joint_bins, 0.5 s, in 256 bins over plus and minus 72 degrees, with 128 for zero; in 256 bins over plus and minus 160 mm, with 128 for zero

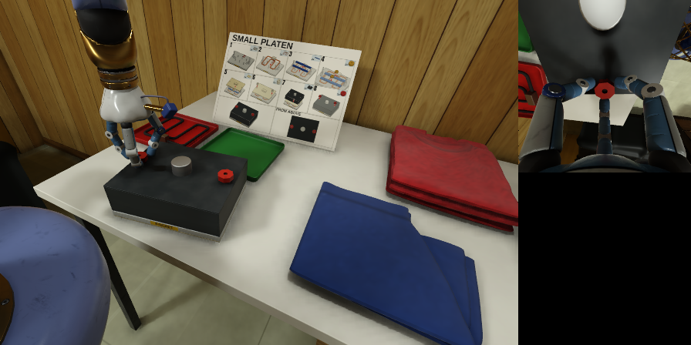R joints 10 36 37 120 -37 36 -108, 431 136 99, 1 0 -100, -94 34 -1, 34, tips 0 -25 147, 22 12 147, -22 12 147. Torso joints 578. Camera 109 -271 416, 74 30 -60, 42 -90 7

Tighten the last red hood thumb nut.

128 128 128 128 128 128 128 20 128 137 125 117 121 123 139 122 123 128
